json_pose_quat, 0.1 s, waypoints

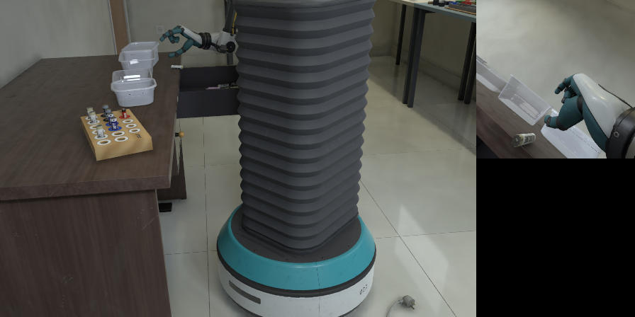R 57 -557 816, 85 -33 -41, 42 -2 91, 37, tips 15 12 124, 16 82 125, 6 44 74, -10 40 66, -21 39 59. Base. Camera 1106 797 1141, -65 -63 -42, -68 73 -3
{"arm": {"position": [0.057, -0.557, 0.816], "rotation": [0.468, 0.660, 0.518, 0.278], "gripper": 0.037, "thumb": [0.015, 0.012, 0.124], "index": [0.016, 0.082, 0.125], "middle": [0.006, 0.044, 0.074], "ring": [-0.010, 0.040, 0.066], "little": [-0.021, 0.039, 0.059]}, "base": [0.000, 0.000, 0.000]}

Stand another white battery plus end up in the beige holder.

{"arm": {"position": [0.047, -0.560, 0.812], "rotation": [0.410, 0.788, 0.177, 0.424], "gripper": 0.036, "thumb": [0.014, 0.012, 0.124], "index": [0.015, 0.082, 0.125], "middle": [0.006, 0.044, 0.073]}}
